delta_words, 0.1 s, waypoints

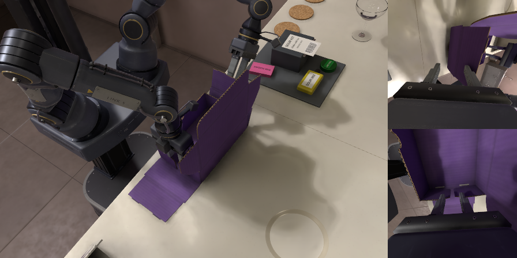R -134 860 563, 0 100 -1, 77 -1 -63, 35. L 46 826 825, -39 74 -55, -44 -67 -60, 60. Base. Camera 940, -8 79 61, 100 10 0

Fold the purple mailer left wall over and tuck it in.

R right 3 down 5 away 3 tipaway 1 cw 2 open 2 L left 1 down 1 near 1 tipaway 0 open 1 B500499500
